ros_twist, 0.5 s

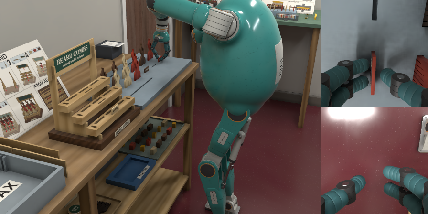R 16 -390 491, 1 -2 -100, 0 100 -2, 21, tips 0 -20 146, 12 18 146, -12 18 146. L 424 -125 905, 7 0 -100, 100 -1 7, 13, tips 0 16 145, 12 -14 147, -12 -14 147. Base. Camera -377 1788 1586, 35 -83 -43, -92 -38 -1

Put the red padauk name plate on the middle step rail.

right_twist: {linear: {x: 0.000, y: 0.000, z: 0.000}, angular: {x: 0.00, y: 0.00, z: 0.00}}
right_gripper: {position: 0.021}
right_thumb: {thumb_x: 0.000, thumb_y: 0.000, thumb_z: 0.000}
right_index: {index_x: 0.000, index_y: 0.000, index_z: 0.000}
right_middle: {middle_x: 0.000, middle_y: 0.000, middle_z: 0.000}
left_twist: {linear: {x: 0.000, y: 0.000, z: 0.000}, angular: {x: 0.00, y: 0.00, z: 0.00}}
left_gripper: {position: 0.000}
left_thumb: {thumb_x: 0.000, thumb_y: -0.011, thumb_z: 0.000}
left_index: {index_x: 0.000, index_y: 0.012, index_z: -0.002}
left_middle: {middle_x: 0.000, middle_y: 0.013, middle_z: 0.000}
cmd_vel: {linear: {x: 0.000, y: 0.000}, angular: {z: 0.000}}
